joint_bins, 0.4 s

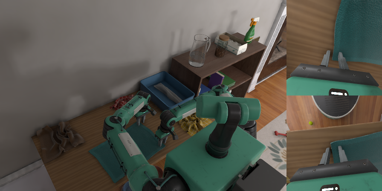R joints 68 43 -92 124 67 -81 80, 426 -130 14, 1 8 -100, -4 100 8, 28. L joints 83 -8 -106 56 91 -77 -114, 635 -128 14, -1 6 -100, -3 100 6, 28. Torso joints 654. Base. Camera -157 535 1158, 57 -49 -66, -62 -78 4

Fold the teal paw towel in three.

127 127 128 127 127 128 128 55 128 128 128 128 128 128 128 56 128 128 128 128
